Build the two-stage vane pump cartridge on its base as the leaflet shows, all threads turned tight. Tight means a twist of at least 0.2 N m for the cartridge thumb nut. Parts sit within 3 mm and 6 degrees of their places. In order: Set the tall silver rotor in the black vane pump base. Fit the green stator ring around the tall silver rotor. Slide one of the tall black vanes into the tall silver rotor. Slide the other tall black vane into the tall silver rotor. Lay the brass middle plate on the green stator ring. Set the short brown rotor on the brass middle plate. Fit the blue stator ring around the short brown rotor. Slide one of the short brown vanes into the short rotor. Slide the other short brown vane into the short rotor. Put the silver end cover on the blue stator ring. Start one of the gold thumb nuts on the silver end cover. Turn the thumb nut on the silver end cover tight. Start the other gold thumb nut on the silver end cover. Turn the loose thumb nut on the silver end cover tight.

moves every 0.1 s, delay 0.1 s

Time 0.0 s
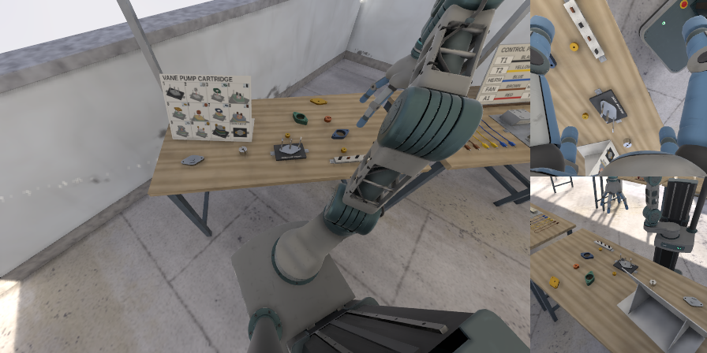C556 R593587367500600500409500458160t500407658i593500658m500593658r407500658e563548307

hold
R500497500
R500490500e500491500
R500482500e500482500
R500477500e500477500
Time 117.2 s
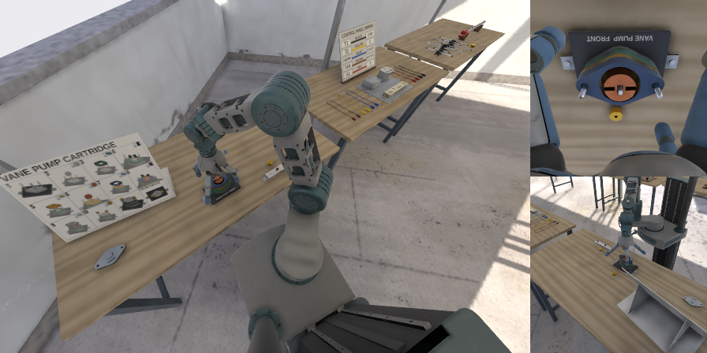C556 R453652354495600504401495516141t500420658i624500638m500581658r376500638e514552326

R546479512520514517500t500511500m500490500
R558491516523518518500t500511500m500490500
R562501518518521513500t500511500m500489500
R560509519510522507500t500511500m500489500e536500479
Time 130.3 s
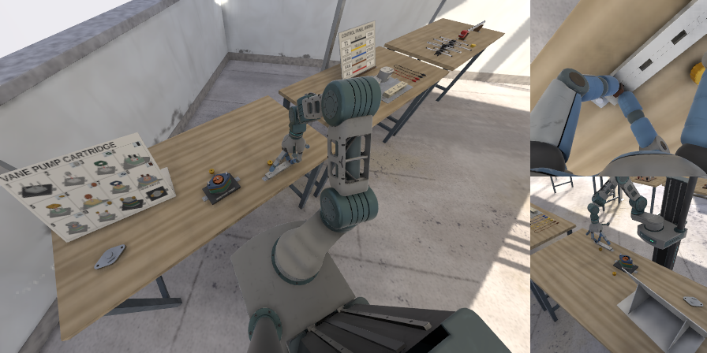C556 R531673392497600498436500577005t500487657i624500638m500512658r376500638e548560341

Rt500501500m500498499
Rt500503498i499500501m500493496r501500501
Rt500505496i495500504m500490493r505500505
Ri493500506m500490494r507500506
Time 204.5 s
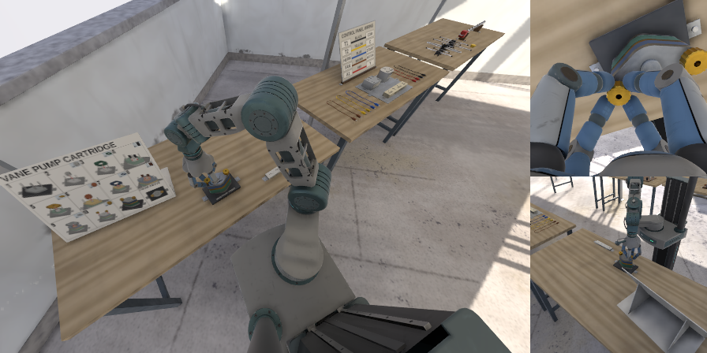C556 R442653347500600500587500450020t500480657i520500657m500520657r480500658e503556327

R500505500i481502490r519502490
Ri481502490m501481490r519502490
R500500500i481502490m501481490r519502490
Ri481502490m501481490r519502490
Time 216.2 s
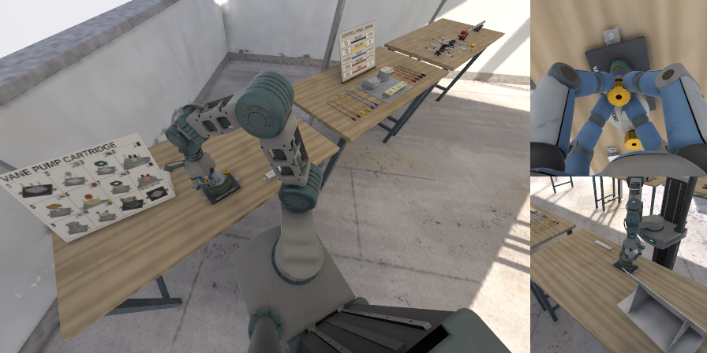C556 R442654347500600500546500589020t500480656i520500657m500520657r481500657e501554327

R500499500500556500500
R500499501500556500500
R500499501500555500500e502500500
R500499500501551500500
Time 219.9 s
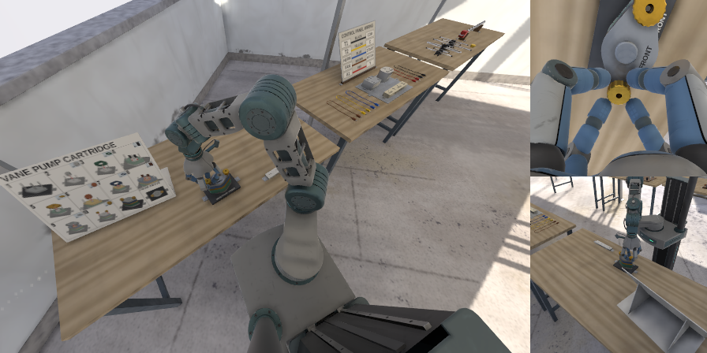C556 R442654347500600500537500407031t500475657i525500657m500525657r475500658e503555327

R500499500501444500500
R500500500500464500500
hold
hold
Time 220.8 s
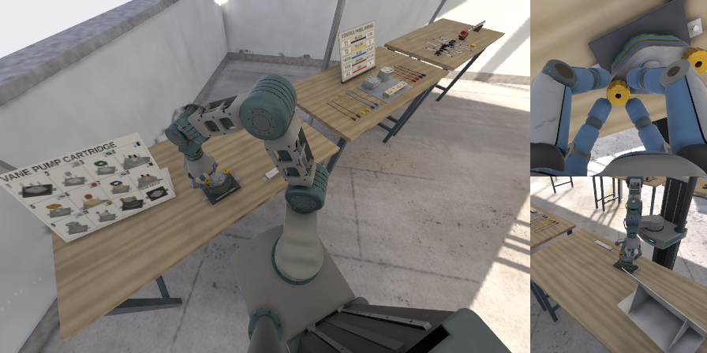C556 R442653347500600500585500447028t500477658i524500657m500524657r476500658e503555327

R500500500500507500500t500505500i495500500m500496500r505500500
R500500500500513500500t500501500i499500500m500499500r502500500
R500500500500520500500t500506497i491500496m500492496r510500495
R500500500500534500500t500511494i484500491m500484492r517500491
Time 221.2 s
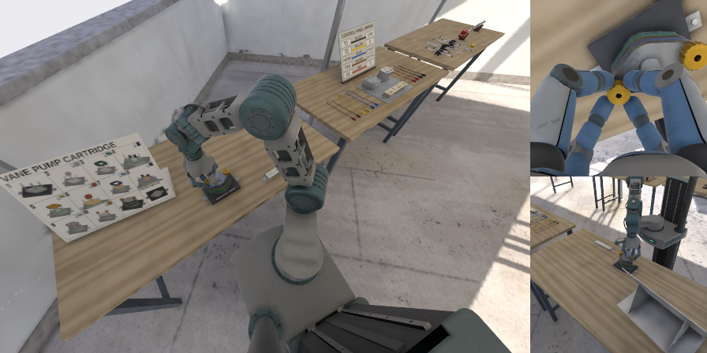C556 R441653347500600500576500435023t500479658i521500658m500522658r478500659e503555327

R500500500500547500500t500514492i479500488m500479488r522500487
R500500500500553500500m500480489r521500488e501502500
R500500500500555500500
R500499500500555500500t500512494r520500489
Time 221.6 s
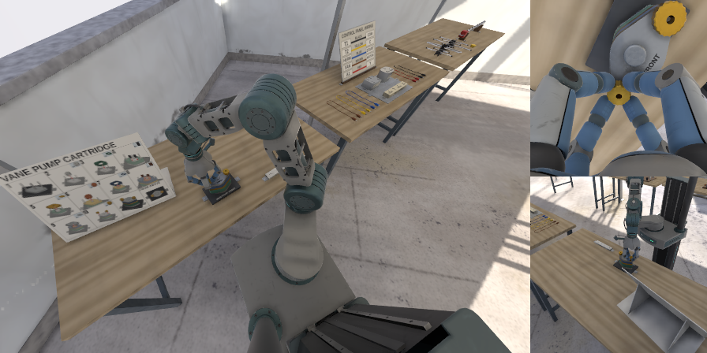C556 R442653347500600500520500402020t500481657i519500657m500520657r480500657e503555327

R500499500500555500500
R500499500500555500500
R500499500500555500500
R500499500500555500500
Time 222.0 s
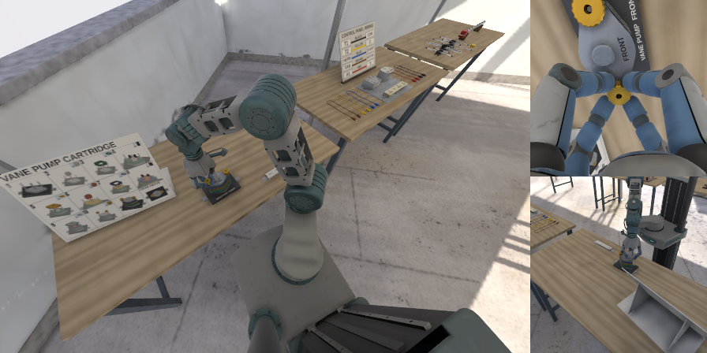C556 R442653347500600500443500418020t500481657i519500657m500520657r480500657e502554327

R499499500500555500500
R499499500500555500500
R499499500500555500500
R499499500500555501500e502500500
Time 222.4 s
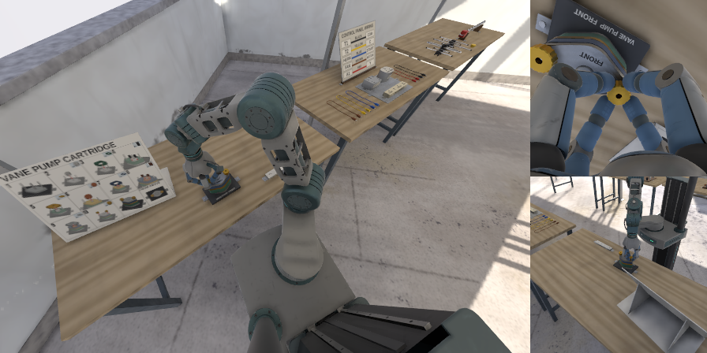C556 R442653347501600500401501484020t500481657i519500657m500520657r480500657e501554327

R500499500500555501500
R500499500500555501500
R499499501499555500500
R500499500499555500500
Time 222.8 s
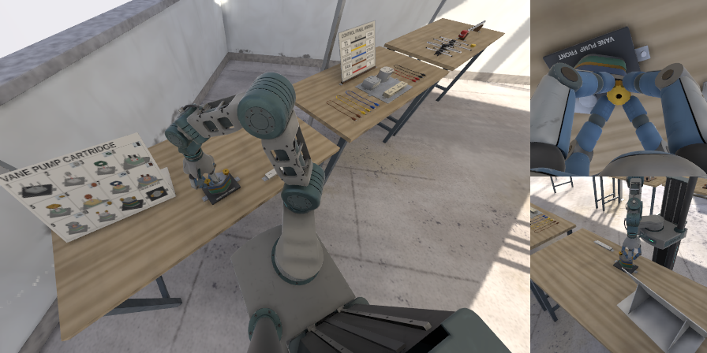C556 R442654347500600500420500560020t500481657i519500657m500520656r480500657e502554327

R500499500500555500500
R500499500500555500500
R500499500500555500500e501500500
R500499500500555500500
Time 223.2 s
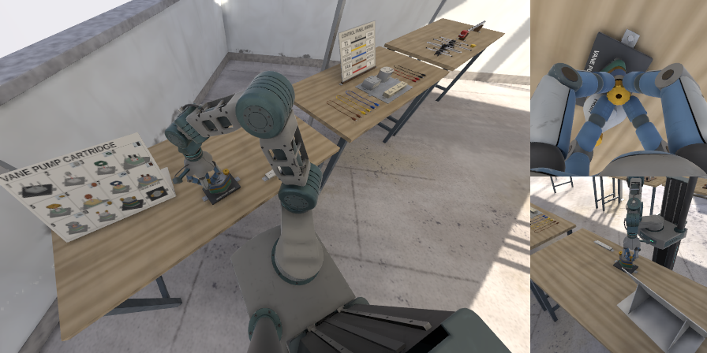C556 R442654347500600500488500599020t500481657i519500657m500520656r480500657e501553327

R500499500500555500500
R500499500500555500500
R500499500500555500500
R500499500500555500500
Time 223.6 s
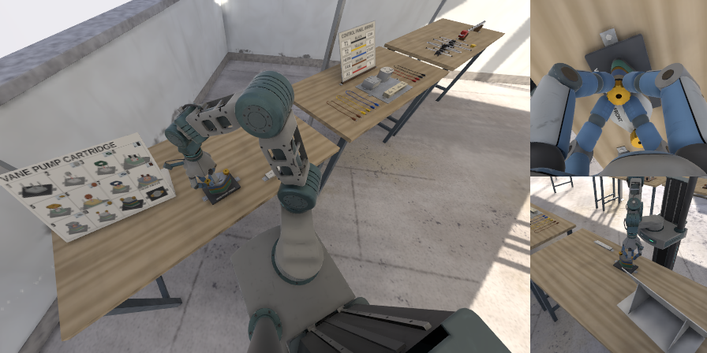C556 R442654347500600500555500584020t500481657i519500657m500520656r480500657e501553327

R500499500500555500500e502501500
R500499500500555500500
R500499500500552500500
R500499500500533500500
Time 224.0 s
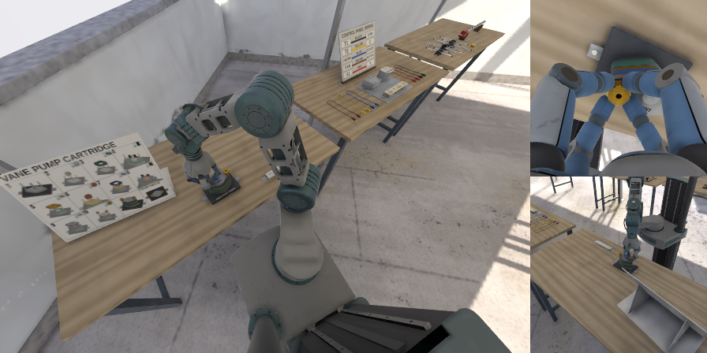C556 R441654347500600499600500509020t500481657i519500657m500520656r480500657e501553327

hold
R500499500500502500500t500510495i483500491m500484492r518500491
Rt500508497i486500493m500487494r515500493
hold
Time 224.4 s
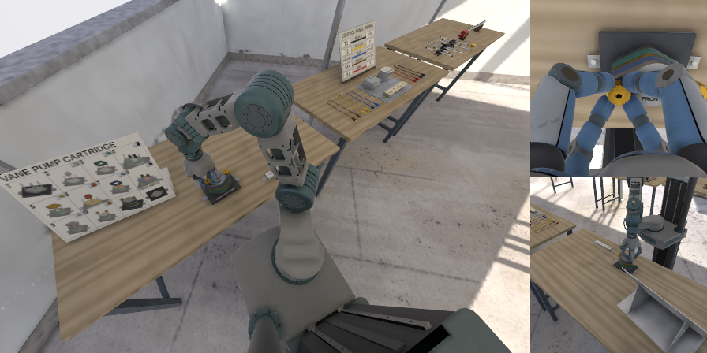C556 R441654347500600499599500489020t500481657i520500657m500520657r480500657e501553327

R500499499501499500500t500504498i493500497m500493497r508500497
R500499499501498500500t500500499i499500500m500499500r501500500
R500500500500492500500t500498500i502500500m500502500r498500500
R500500500500482500500t500496500i503500500m500504500r496500500
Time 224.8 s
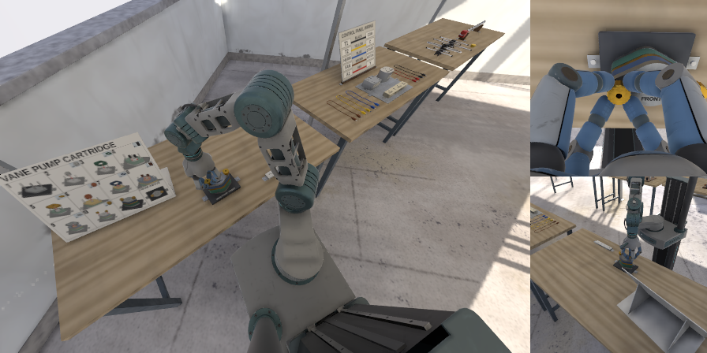C556 R441653347500600500600500490022t500480657i520500657m500521657r479500658e501553326

R500500500500468500500t500497500m500503499r497500499
R500500500500454500500
R501500500500445500500i502500500m500500499r498500500
R501500500500441500500t500499500i502500500m500500501
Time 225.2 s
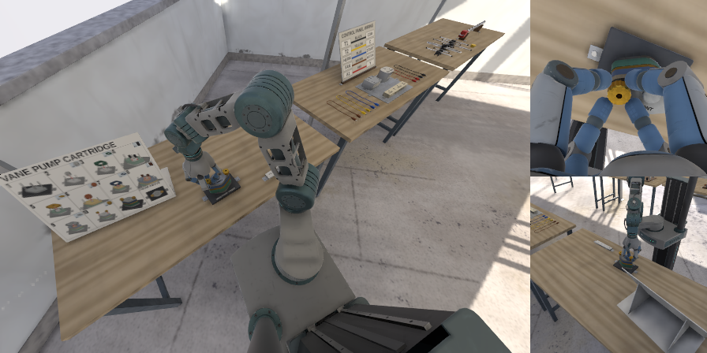C556 R441653347500600500590500543029t500476657i523500657m500525657r476500657e501553326

R500499500500441500500m500501501
R500500500500441500500t500498500
R500500500500441500500i501500500
R500500500500440500500
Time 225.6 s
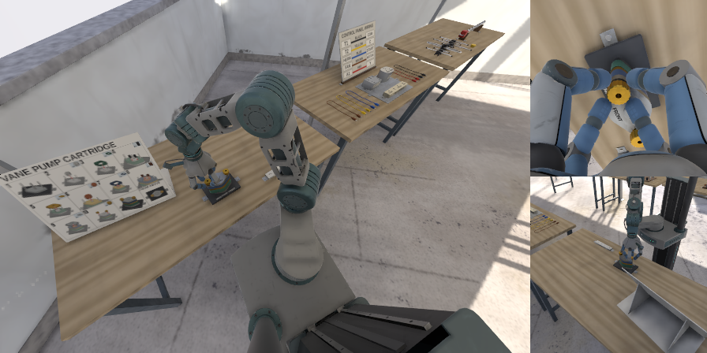C556 R441653347500600500536500593030t500475657i525500657m500525657r475500657e501553327

R500499500500440500500
R500500500500441499500
R500500500500441500500
R500500500500441500500e504503501
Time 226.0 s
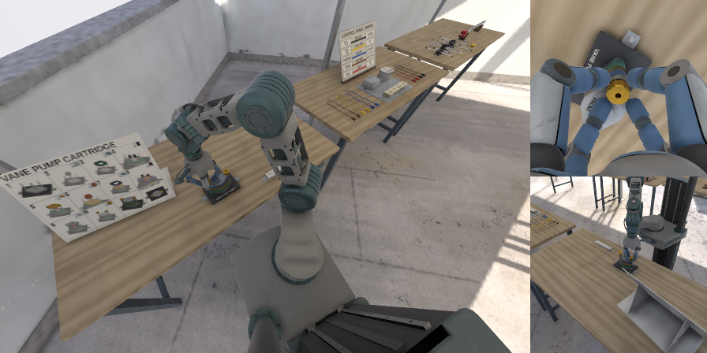C556 R441653347500600500443500582032t500474657i526500657m500525657r475500657e501553327

R500500500500441500500
R501500500500441500500
R500500500500441500500
R500500500501441500500
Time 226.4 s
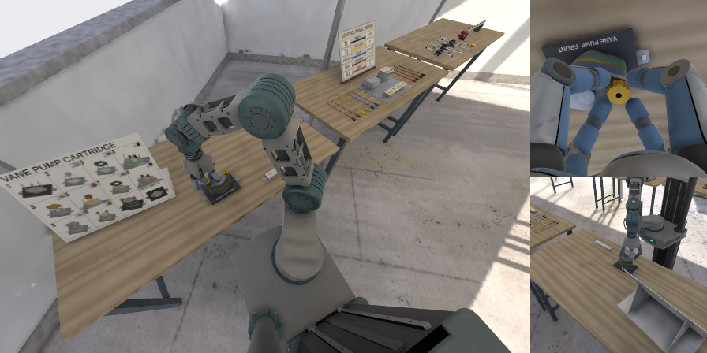C556 R442654347500600499400500510032t500474657i526500657m500525657r475500657e502554327

R500500499501441500500
R500500499500441500500
R500500500500440500500
R500500501500441500500
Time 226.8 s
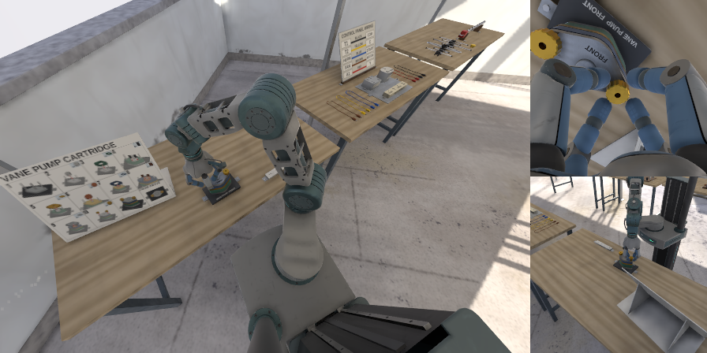C556 R442654347500600500428500431032t500474657i526500657m500525657r475500658e502554327

R500499500500441500500
R500499500501441500500
R500500500501441500500
R500500500500441500500e501504501
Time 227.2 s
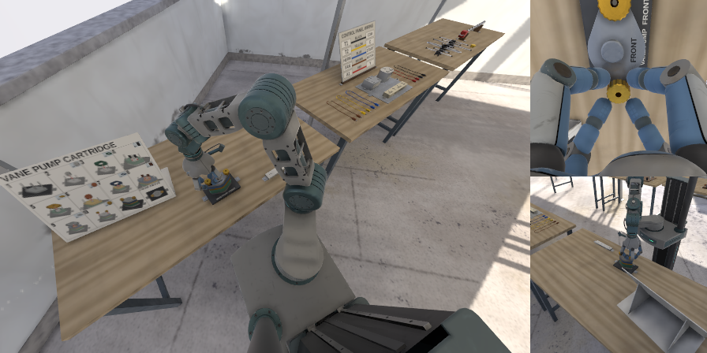C556 R441653347500600500506500400032t500474657i526500657m500525657r475500658e502555327

R500500500500441500500
R501500500500440500500
R500500499500453500500
R500500500500477500500
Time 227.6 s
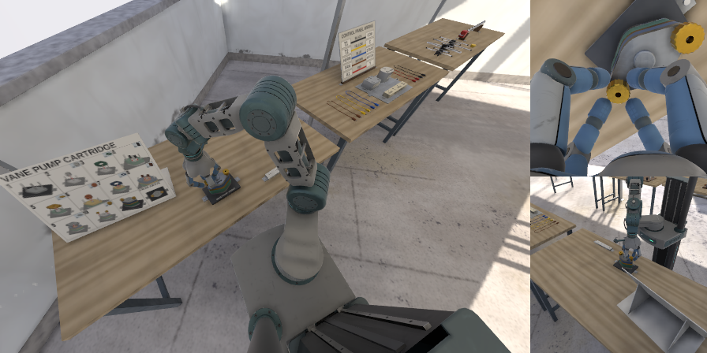C556 R441654347500600500579500439032t500474657i526500657m500525657r475500658e502556327

hold
hold
R499500500500500500500
hold
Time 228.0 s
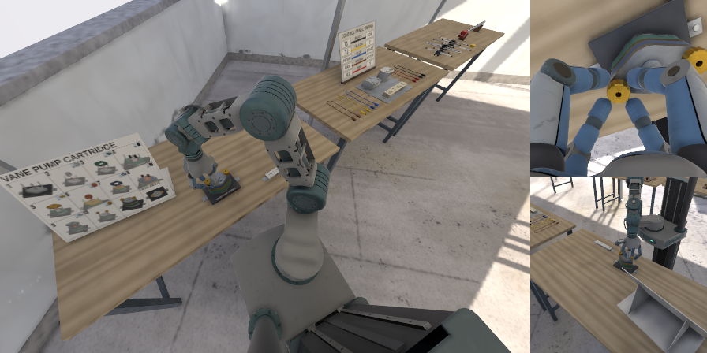C556 R441654347500600500586500448032t500474657i526500657m500525657r475500658e503556327

Rt500504500i495500500m500495500r505500500
R500500500500501500500
R500500500500503500500i495500500r505500500
R500500500500505500500t500504501i495500500m500495500r505500500
R500500500500507500500t500504501i500500499m500501500r501500500
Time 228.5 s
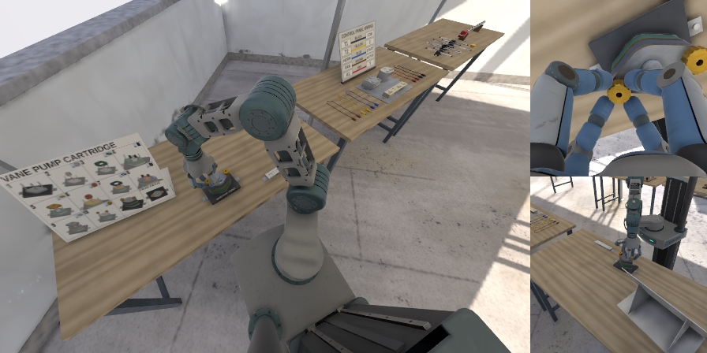C556 R441654347500600500584500445024t500478657i522500658m500521658r479500658e502556327

R500500500500512500500t500502500i500500499
R500500500500519500500t500504498i490500496m500491496r509500496
R501500500500534500500t500509494i482500492m500481491r517500491
R501500500500547500500t500513492i476500488m500476487r523500487
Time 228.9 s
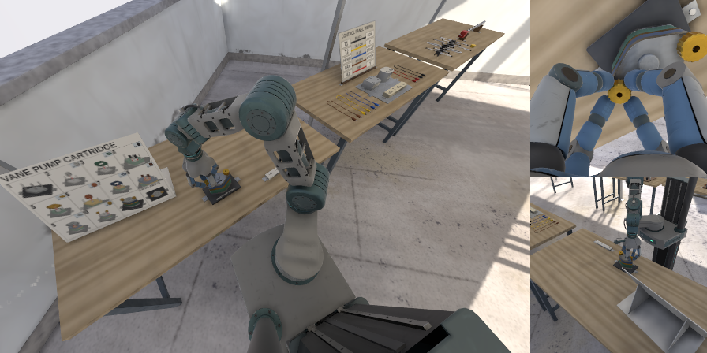C556 R441654347500600500563500423021t500480657i521500657m500521657r480500658e503555327

R500500500500554500500m500478488r522500488
R500499500500555500500t500512494i478500489m500479489
R500499500500555500500
R500499500500555500500e502502500
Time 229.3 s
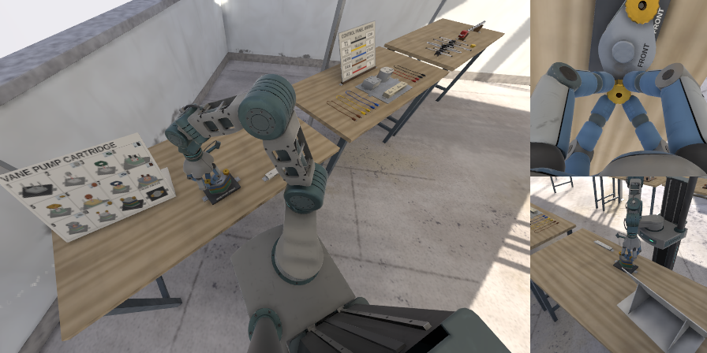C556 R441654347500600500490500401020t500480656i520500657m500520657r481500657e502555327

R500499499500555500500
R500499499500555500500
R500500499500555500500
R500499499500555500500
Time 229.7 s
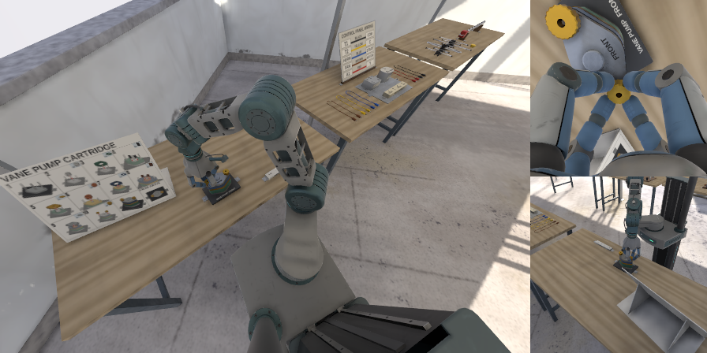C556 R442654347500600500421500439020t500480656i520500657m500520657r481500657e502555327

R500499499500555500500
R500499499500555500500
R500499499500555500500
R500499499500555500500
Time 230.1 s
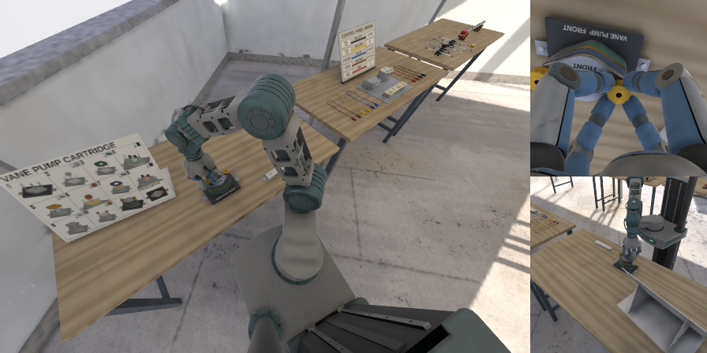C556 R442654347500600500400500504020t500480656i520500657m500520657r481500657e502555327

R500499499500554500500
R500499499500554500500
R499499500500555501500
R499499500500555501500e502502500
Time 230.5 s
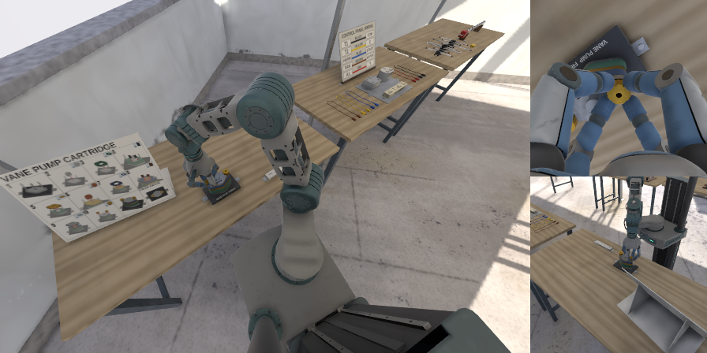C556 R442654347500600500433500574020t500480656i520500657m500520657r481500657e501554327

R499499500500555500500
R499499500500555500500
R499499500500555500500
R499499500500555501500
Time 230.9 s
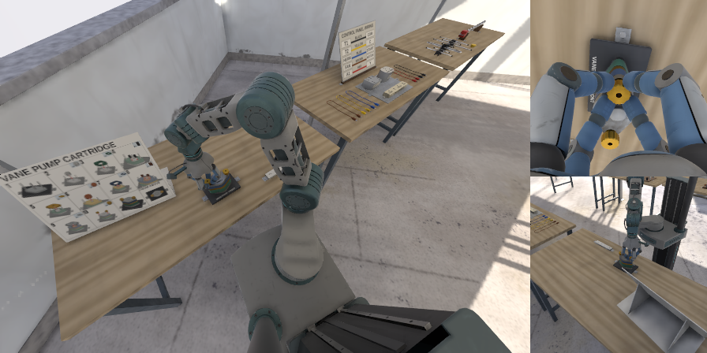C556 R442653347501600500517500599020t500480656i520500657m500520657r481500657e501554327

R499500500500555501500
R499499500500555500500
R499499500500555500500
R499500500500555500500
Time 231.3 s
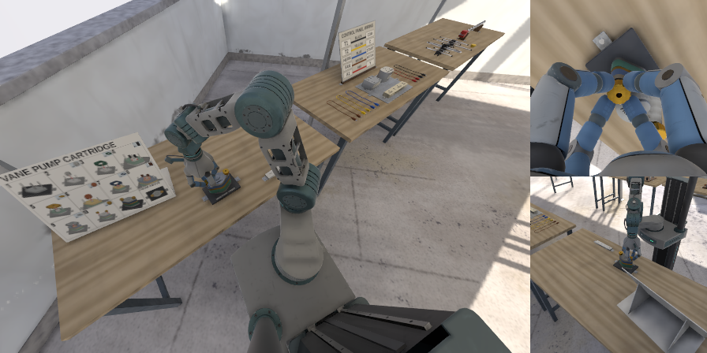C556 R441654347501600500577500564020t500480656i520500657m500520657r481500657e501553326

R500499500500555501500
R500499500500552501500
R500499500500533500500
hold
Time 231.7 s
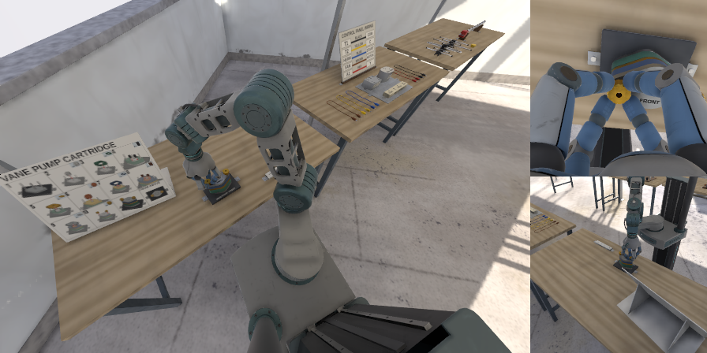C556 R442654347500600500600500492020t500480656i520500657m500520657r481500657e500552326

R500499500500502500500
hold
hold
R500499500500499500500t500506497i489501495m500489495r511501495
R500499500500496500500t500499500i501500500m500501500r499500500e502503502
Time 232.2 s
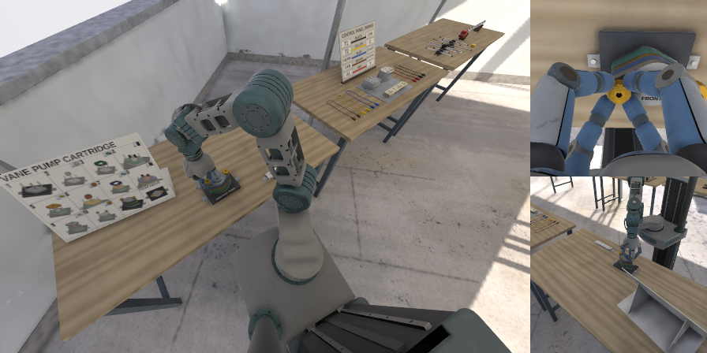C556 R442654347500600500600500490021t500480656i520500658m500520657r481500657e500552326

R500499500500487500500t500498500i502500500m500502500r498500500
R500500501500476501500t500496500i504500500m500504500r496500500
R500500500500461500500
R500500500500448500500t500499500
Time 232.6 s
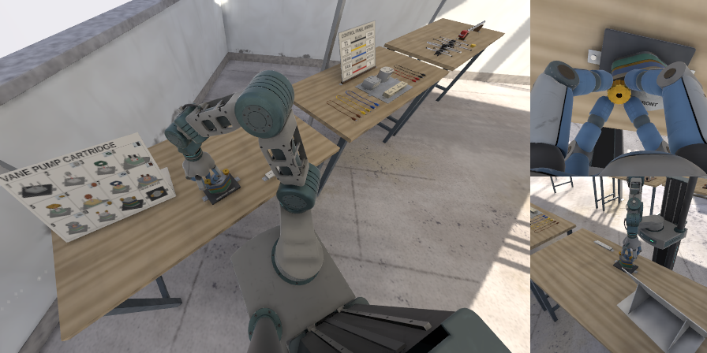C556 R441654347500600500599500516027t500477656i523500658m500523658r478500658e501553327

R500500500500442500500i502500500r498500500
R500500500500441500500t500499501m500501500r498500500
R500500500500441500500
R501500500500441500500t500498501
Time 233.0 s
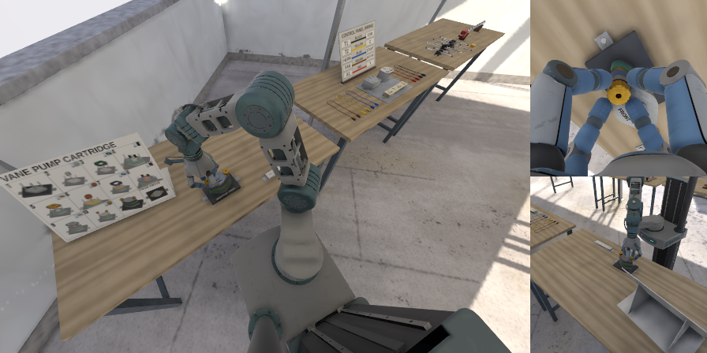C556 R441653347500600500555500584030t500476657i525500658m500525657r475500658e501553327

R501500500500441500500
R500500500500441500500
R500500500500441499500
R500500500500441499500
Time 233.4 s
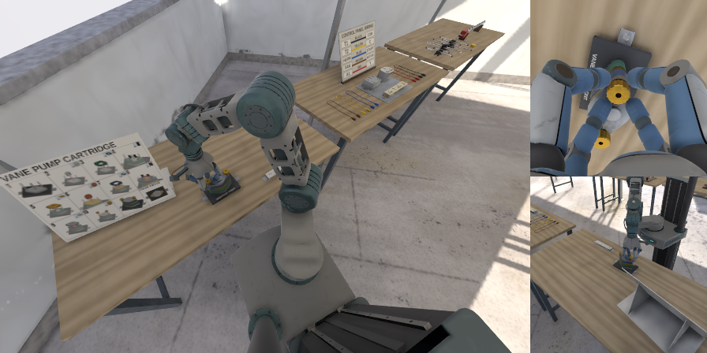C556 R441653347500600500462500592031t500475658i526500658m500525658r475500658e501553327

R500500500500441500500
R500500500500441500500
R500500500500441500500e503504501
R500500500500441500500
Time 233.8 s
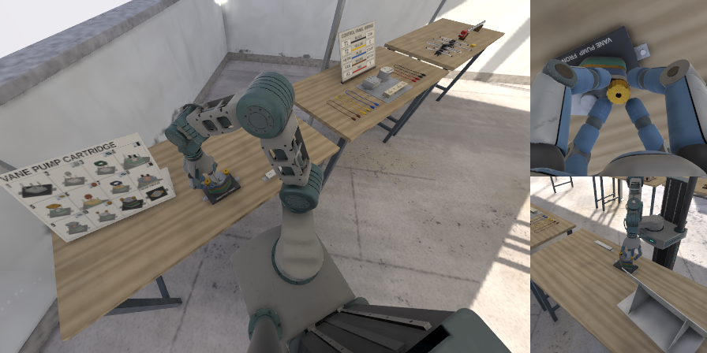C556 R442654347500600500405501531031t500475658i526500658m500525658r475500658e502554327

R500499501500441500500
R499499500500441500500
R500500500500441500500
R501500500500441500500
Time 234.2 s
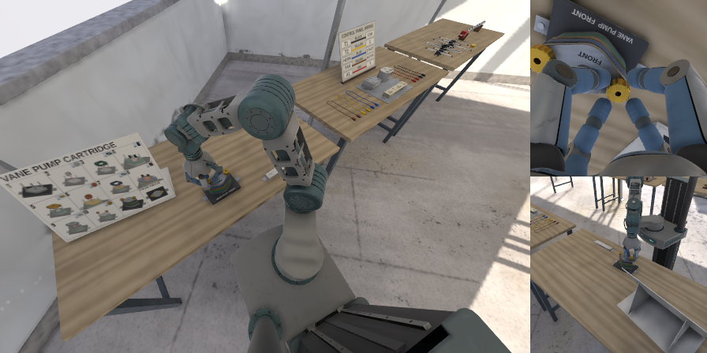C556 R441654347500600500415500448031t500475658i526500658m500525658r475500658e502555327

R500500500500441500500
R499500500500441500500
R500500500500441500500
R501499500500441501500
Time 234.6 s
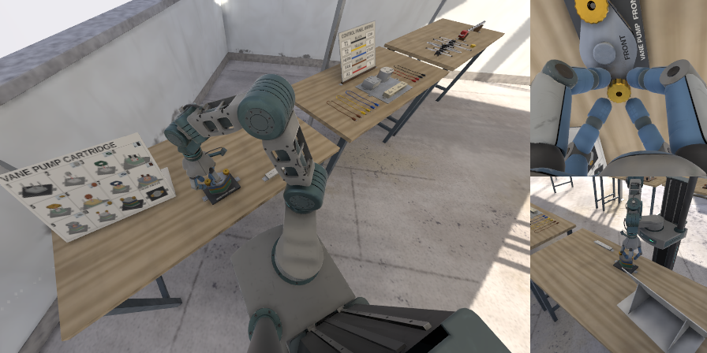C556 R441654347501600499484500401031t500475658i526500658m500525658r475500658e502555327

R501500500500441501500
R500500500501441500500
R500500500501441500500
R499500500500445500500e502503500
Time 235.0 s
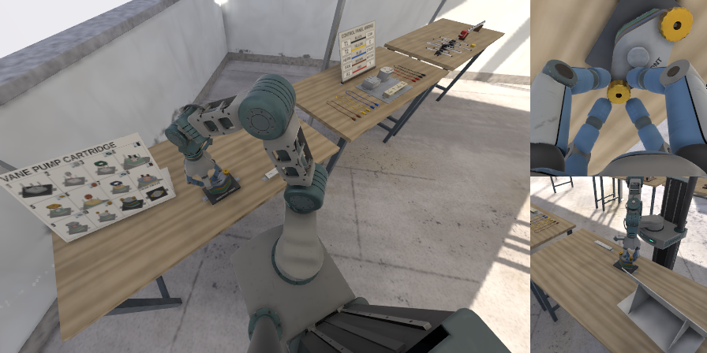C556 R441654347500600500565500424031t500475658i526500658m500525658r475500658e502555327

R500500500500465500500
R501500500500486500500
hold
R500500500
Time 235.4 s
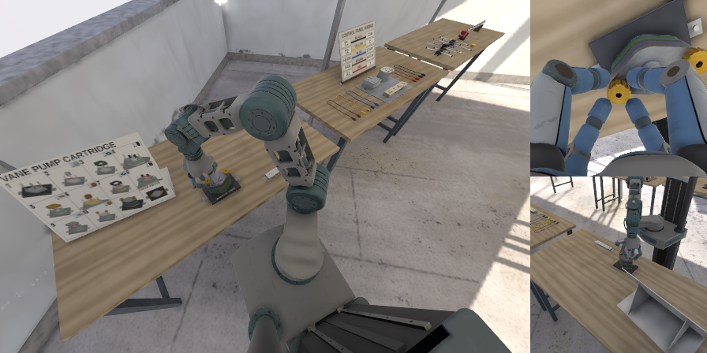C556 R442653347500600500586500448031t500475658i526500658m500525658r475500658e503555327

hold
R499500500500501500500t500505500i494500500m500495500r505500500
R500500500500502500500
R500500500500504500500t500505500m500495500r505500500
R500499500500505500500t500505500i494500500m500499500r505500500
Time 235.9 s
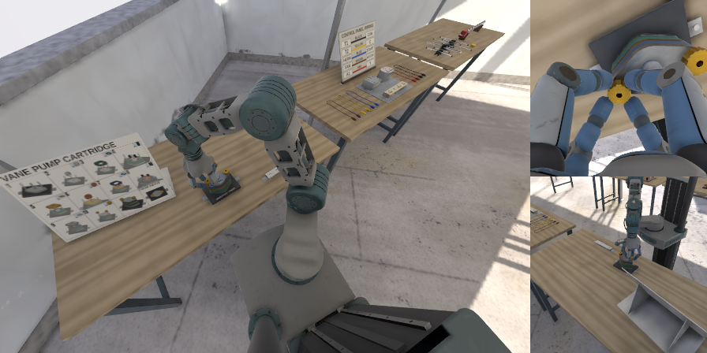C556 R441653347500600500584500445024t500479658i521500658m500522658r478500658e503555327

R500500500500509500500t500503499i495500498m500495498r504500498
R500500500500515500500t500508496i487500494m500487494r512500494
R500500500500527500500t500512493i480500488m500479489r520500489
R500500500500541500500t500513492i478500487m500478488r521500488
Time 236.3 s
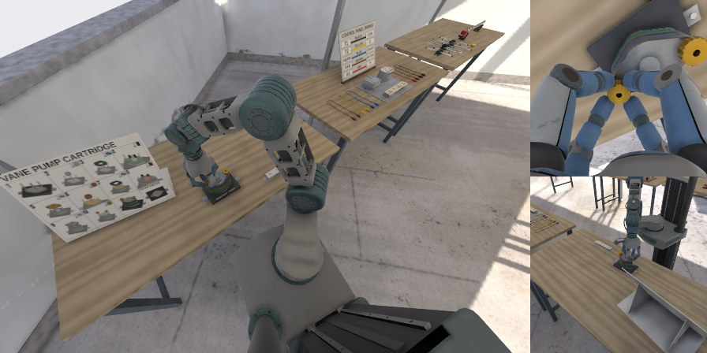C556 R441653347500600500573500432021t500480657i520500658m500521658r480500657e503555327

R500499500500551500500t500513493
R500499500500555500500t500512494
R500499500500555500500i479500489r520500489
R500499500500555500500
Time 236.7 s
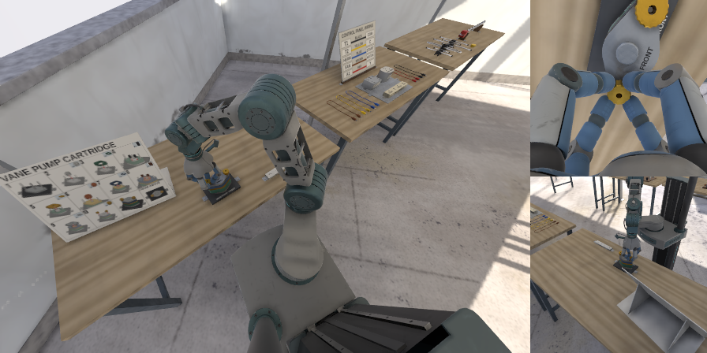C556 R442653347500600500499500400020t500481657i520500657m500520657r480500657e502555327

R499499500500555500500
R499499500500555500500e502501500
R499499500500555500500
R499499500500555500500
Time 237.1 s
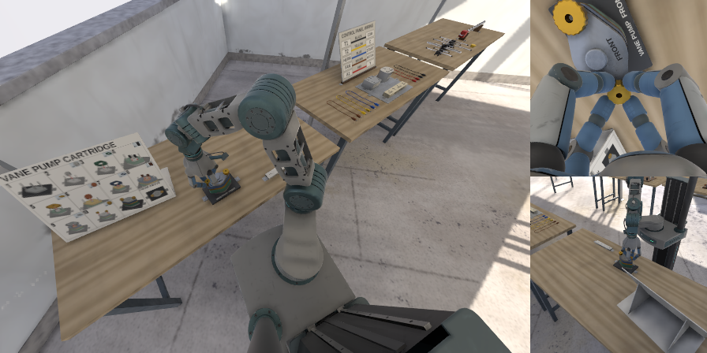C556 R441654347500600500427500431020t500481657i520500657m500520657r480500657e502555327

R499499500500555500500
R499499500500555500500
R499499500500555500500
R499499500500555500500
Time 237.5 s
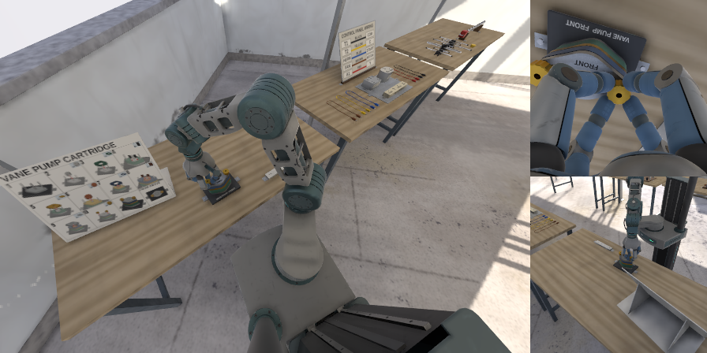C556 R442654347501600500400501505020t500481657i520500657m500520657r480500657e502554327

R499499500500555501500
R499499500500555501500
R499499500500555500500e501501500
R499499500500555500500
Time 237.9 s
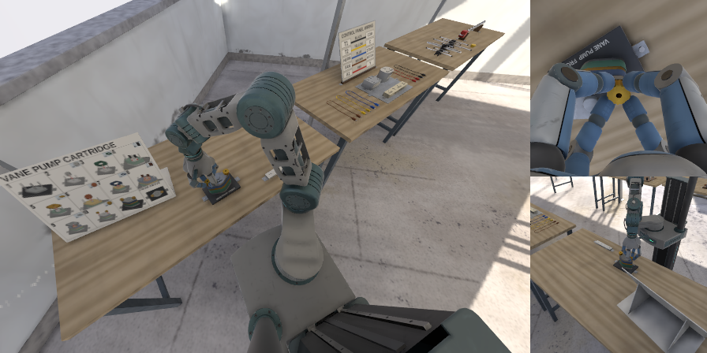C556 R442654347500600500434500575020t500481657i520500657m500520657r480500657e502554327

R499499501500555500500
R499499501500556500500
R499499501500556500500
R500499501500556501500
